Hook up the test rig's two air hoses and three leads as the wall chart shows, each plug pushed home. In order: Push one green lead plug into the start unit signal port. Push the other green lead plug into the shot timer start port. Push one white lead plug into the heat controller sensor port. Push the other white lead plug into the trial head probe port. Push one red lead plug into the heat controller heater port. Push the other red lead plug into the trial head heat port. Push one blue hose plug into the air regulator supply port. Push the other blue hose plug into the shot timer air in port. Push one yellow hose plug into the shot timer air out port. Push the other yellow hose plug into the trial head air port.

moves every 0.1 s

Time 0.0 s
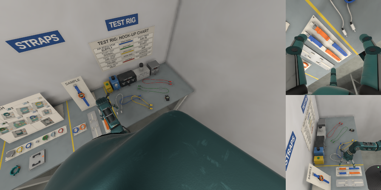C558 R425692332500600500570500429148t500416653i573542653m427542653e475641265 E450558

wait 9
R500500500500499500500
R500500498502495498500t500506500i495497500m505497500
R500500496503491495500t500512500i490494500m510494500
R500500494505487493500t500511500i490494500m510494500
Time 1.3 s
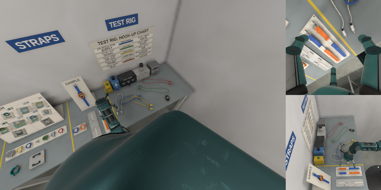C558 R425692331503600502574499433139t500422653i568539653m432539653e475641264 E450558

R499500494506484492500t500509500i491495500m509495500
R499500493506483491500t500506500i491495500m509495500
R500501494506483491500t500505500i491495500m509495500
R500501493506483491500t500505500i491495500m509495500
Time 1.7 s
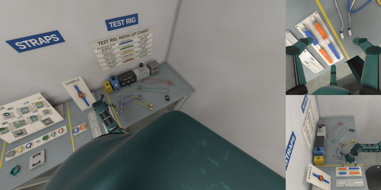C558 R425692329513598513587495452115t500432653i556532653m444532653e474642262 E450558

R501501493506483492500t500507500i491495500m509495500
R500500494506483492500t500508500i490495500m509495500
R500500494505483492500t500508500i490494500m510494500
R500500493505482492500t500508500i490494500m510494500
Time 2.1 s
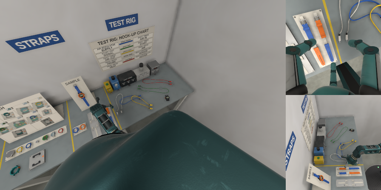C558 R426692327519595524595488471096t500440653i547527653m453527653e475643259 E450558

R500501493505482492500t500508499i490494494m510494495
R501501493506483492500t500508500i490494490m510494490
R501501493506483492500t500508500i490494486m510494486
R501500493506483492500t500512495i490494489m510494488
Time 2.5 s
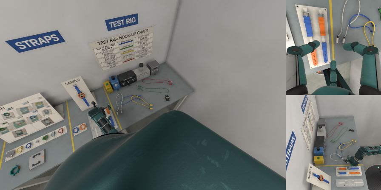C558 R426693324522590538597477497065t500451653i532518643m468518644e477644255 E450558

R500500493505482492500t500512491i490494493m510494493
R501501493505482493500t500511487i491495497m509495497
R500501493505482493500t500511488m505497499
R501501493505483493500t500510492m504498499
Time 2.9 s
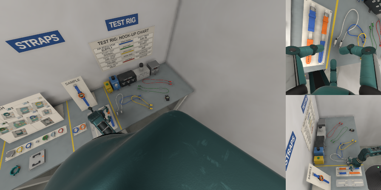C558 R426693322520584551592466519039t500466640i521512637m479512637e479645252 E450558

R501500494505483492500t500508497m502499500
R501501493505482492500t500506499
R501501493505482493500t500505500
R502501493505482493500t500495501i496498498m504498498
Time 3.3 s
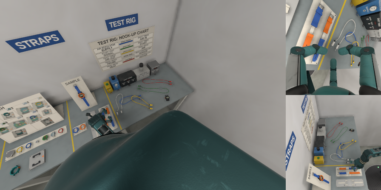C558 R426693319515578561581455538030t500475636i520511636m480511637e482646248 E450558

R502501493505482493500t500502500i499500500m500500499
R501501493505482493500m499500500
R501501493504482493500i502501501
R501500493504482493500
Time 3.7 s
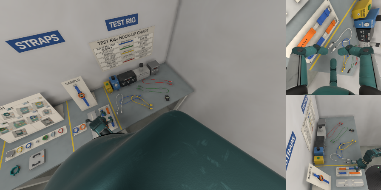C558 R427693317505572569564445553028t500477636i519511636m481511636e486646245 E450558

R502501493504482493500
R502500493505482493500
R502501493505482494500
R502500493504482494500
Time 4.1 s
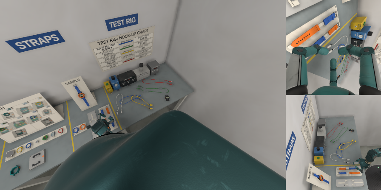C558 R427693314493567573543435563029t500477636i520511636m480511636e490647242 E450558

R502501493504482493500
R502501493504482493500
R502501493504481494500
R502500493503481494500
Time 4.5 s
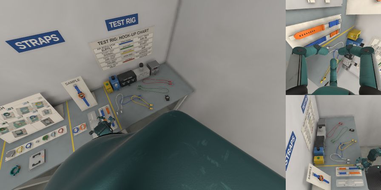C558 R427693311479565574519429568029t500477636i520511636m480511636e494647239 E450558

R502500493503481494500
R502500493503482494500
R502500493504482494500
R502501493503481494500
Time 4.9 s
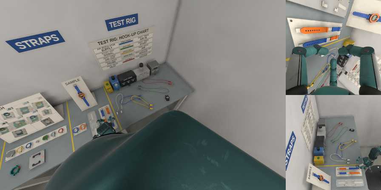C558 R428693308466563569495425566029t500477636i520511636m480511636e496647236 E450558

R502501492503481495500
R501500492503481495500
R502500493503481495500
R502500493502481495500
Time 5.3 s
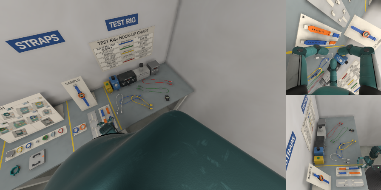C558 R428693305452564561472424558029t500477636i520511636m480511636e498647234 E450558

R502500492502481495500
R501500493502481495500
R501501493502480496500
R501500493501480496500
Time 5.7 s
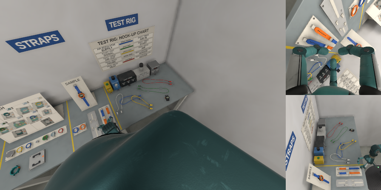C558 R428693301441566548453425546029t500477636i520511636m480511636e499646233 E450558

R502500492501480496500
R501500493501481496500
R501500493501481496500
R501500493501480496500
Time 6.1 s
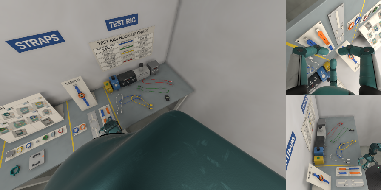C558 R429693297434569531438427529029t500477636i520511636m480511636e497647234 E450558

R501500493501480497500
R501501494500480497500
R501500494500480497500
R501500494500480497500
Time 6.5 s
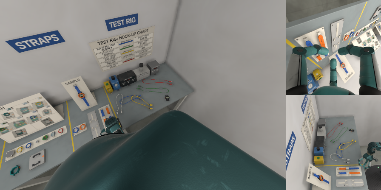C558 R429694295431571514430430512029t500477636i520511636m480511636e495647236 E450558

R501500493500481498500
R501500494499481498500
R501500494499481498500
R500500495499482498500
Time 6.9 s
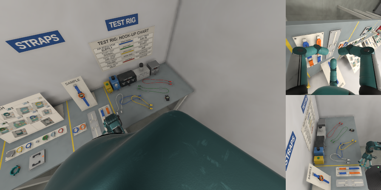C558 R430694291432573492427432490029t500477636i520511636m480511636e493647240 E450558

R500500496499486498500
R500500497500492499500
R500500499500497499500
hold
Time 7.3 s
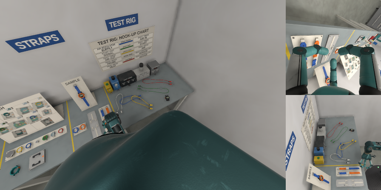C558 R430694289435574483428433481029t500477636i520511636m480511636e491647242 E450558

R500500500500500500500
hold
B500500496
B500500490
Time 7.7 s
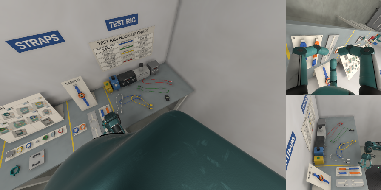C558 R430694290435574483428433481029t500477636i520511636m480511636e491647242 E450558

B500500481
B500500472
B500500464
B500500457
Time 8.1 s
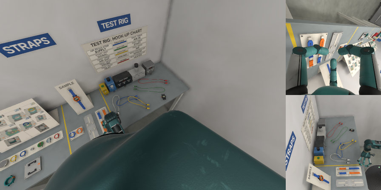C558 R430694290435574483428433481029t500477636i520511636m480511636e491647242 E450558

B500500451
R500500501 B500500444
B500500438
B500500432
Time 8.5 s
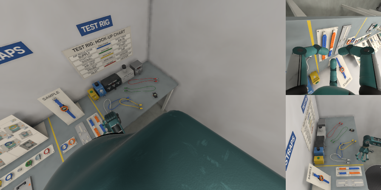C558 R430694290435574483428433481029t500477636i520511636m480511636e491647242 E450558

R501500500 B500500428
B500500423
B500500419
B500500416
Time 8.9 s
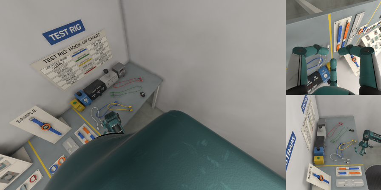C558 R430694290435574483428433481029t500477636i520511636m480511636e491647242 E450558

B500500413
B500500411
B500500410
B500500411
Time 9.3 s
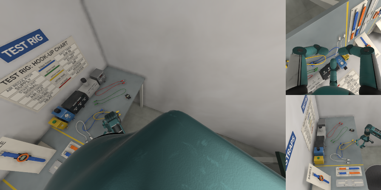C558 R430694290435574483428433481029t500477636i520511636m480511636e491647242 E450558

B500500411
B500500412
B500500414
B500500417
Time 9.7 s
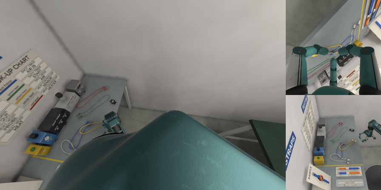C558 R430694290435574483428433481029t500477636i520511636m480511636e491647242 E450558

B500500421
B500500425
B500500430
B500500435
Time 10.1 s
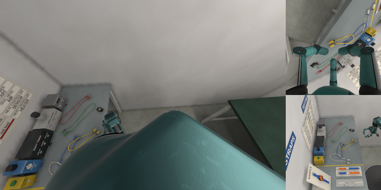C558 R430694290435574483428433481029t500477636i520511636m480511636e491647242 E450558

B500500441
B500500448
B500500455
B500500462
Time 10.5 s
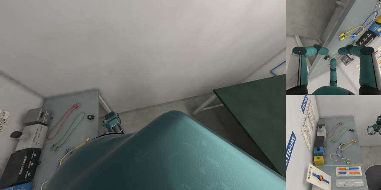C558 R430694290435574483428433481029t500477636i520511636m480511636e491647242 E450558

B500500469
R499500499 B500500477
B500500486
B500500494
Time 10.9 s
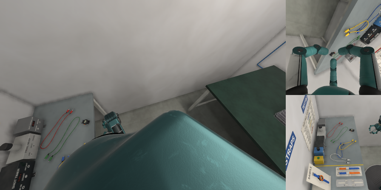C558 R430694289435574483428433481029t500477636i520511636m480511636e491647242 E450558

B506500499
B516500500
B529500501
B541500501
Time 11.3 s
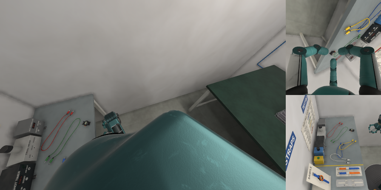C558 R429693290435574483428433480029t500477636i520511636m480511636e488647244 E450558

B552500501
B560500500
B565500500
B568500500
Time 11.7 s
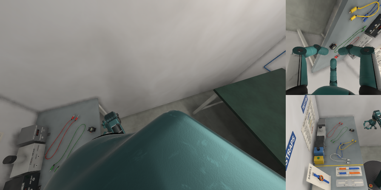C558 R430694290435574483428433481029t500477636i520511636m480511636e489647244 E450558

B568500500
B566500500
B561500500
B554500500
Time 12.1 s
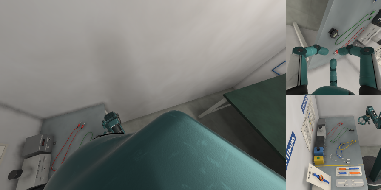C558 R430694289436575483428433481029t500477636i520511636m480511636e492647241 E450558

B544500500
B533500500
B520500500
B508500501
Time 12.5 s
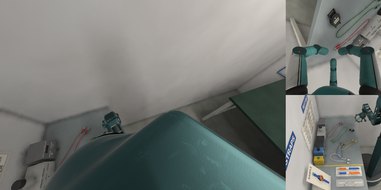C558 R430694289436575483428433481029t500477636i520511636m480511636e492647241 E450558

B502500507
B502500516
B506500527
B509500536
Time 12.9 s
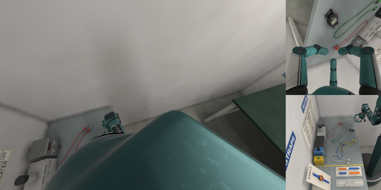C558 R429694290435574483428433481029t500477636i520511636m480511636e490647243 E450558

R497501501 B512501546
B513501554
B515501562
B517501568
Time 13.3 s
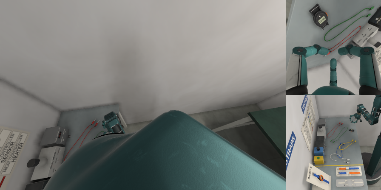C558 R430694289435574483428433481029t500477636i520511636m480511636e491647241 E450558

B519501575
R499500500 B519502579
B520502583
B521502585
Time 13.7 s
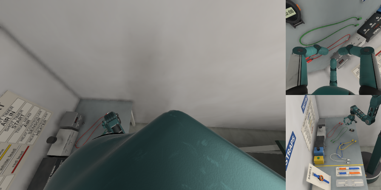C558 R430694289435574483428433481029t500477636i520511636m480511636e491647241 E450558

B522502585
B521502586
B521502584
B520502581
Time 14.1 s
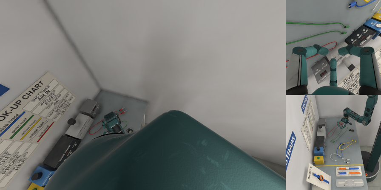C558 R430694289436574483428433481029t500477636i520511636m480511636e491647242 E450558

B519502577
B518502572
B516501566
B515501559
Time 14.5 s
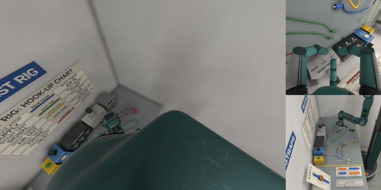C558 R430694289436575483428433481029t500477636i520511636m480511636e491647242 E450558

B512501552
B511501544
B508501534
R501500500 B506501524
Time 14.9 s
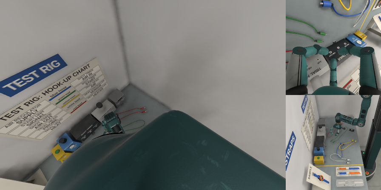C558 R430694289436575483428433481029t500477636i520511636m480511636e491647242 E450558

B503501513
hold
hold
hold
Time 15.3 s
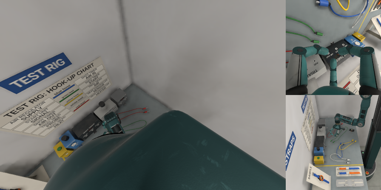C558 R430694289435574483428433481029t500477636i520511636m480511636e491647242 E450558

R500500501
hold
hold
hold
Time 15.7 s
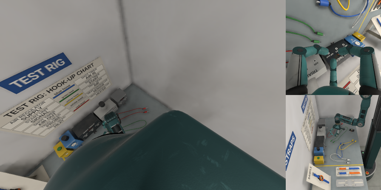C558 R430694290435574483428433481029t500477636i520511636m480511636e491647242 E450558

hold
R500502500 B500500500
R500508500e500508500
R500516500e500517500
